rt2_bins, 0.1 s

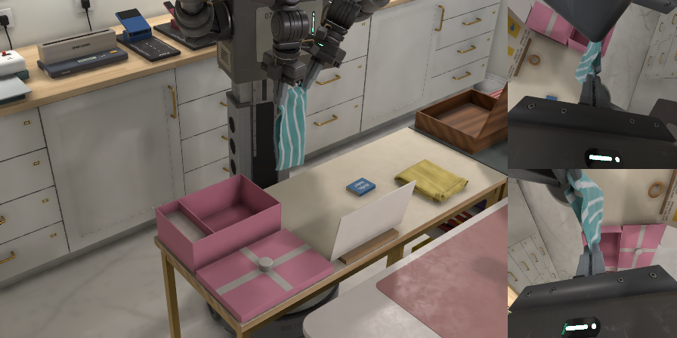R 427 -161 353, -14 -6 -99, 90 41 -15, 3. L 385 -63 365, 10 -53 -84, -90 -41 15, 2. Base. Camera 1747 -742 1053, -79 30 -54, 37 93 -1

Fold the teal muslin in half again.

0 124 128 125 129 130 127 243 124 128 125 128 130 125 244 128 128 128
